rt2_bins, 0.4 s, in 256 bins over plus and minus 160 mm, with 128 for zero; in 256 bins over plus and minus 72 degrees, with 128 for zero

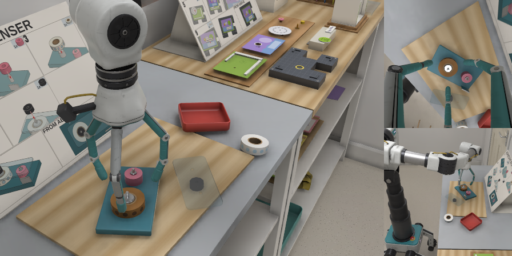R 501 115 72, 0 0 -100, 55 -83 0, 90, tips 0 -51 199, 45 26 200, -45 26 200. Camera 72 536 592, 47 -68 -56, -81 -58 2

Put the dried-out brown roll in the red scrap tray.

0 128 128 122 128 128 128 132 128 132 128 124 126 128 131 126 128
